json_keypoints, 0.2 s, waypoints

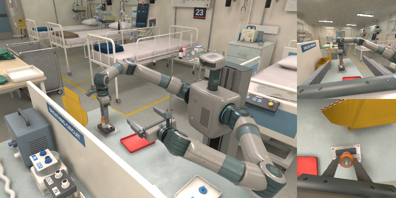R 663 -273 82, 0 0 -100, -5 -100 0, 55. L 605 97 280, -1 -100 -7, -99 0 15, 128. Base. Camera 996 792 755, -47 -77 -44, -86 52 1
{"right": {"points": [663.0, -273.7, 201.7, 665.4, -236.2, 81.8, 661.5, -310.8, 81.6]}, "left": {"points": [606.0, 216.5, 288.0, 531.6, 96.8, 290.5, 678.0, 96.8, 268.8]}, "base": [0.0, 0.0, 0.000]}

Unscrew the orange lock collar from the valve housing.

{"right": {"points": [663.4, -272.9, 201.7, 646.5, -246.4, 81.6, 679.8, -300.7, 81.9]}, "left": {"points": [605.7, 216.9, 288.2, 531.3, 97.2, 290.5, 677.7, 97.2, 268.9]}, "base": [-0.2, 0.2, 0.000]}
